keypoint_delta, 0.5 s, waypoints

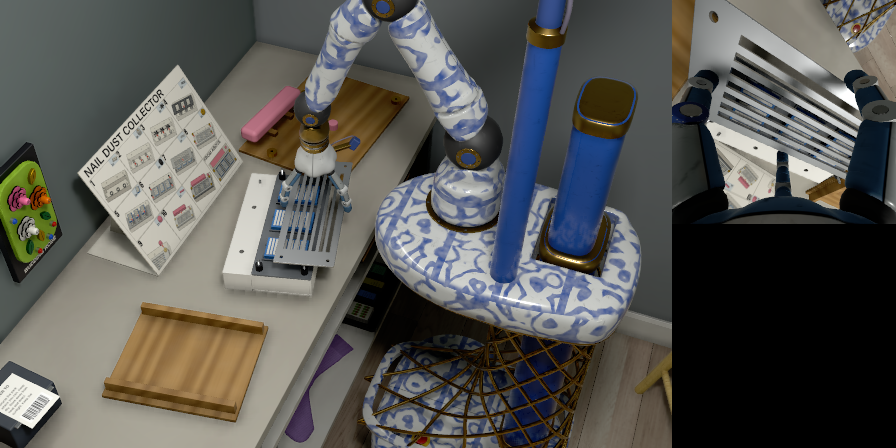R -56 1347 1445, 2 99 10, -13 10 -99, 142, tips 0 -84 146, 70 37 146, -68 37 147. Base. Camera 1462, -1 71 71, 100 1 0

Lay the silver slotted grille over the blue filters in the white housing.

R451508510499502485502498511t500500500i490498502m511498503 B500500500
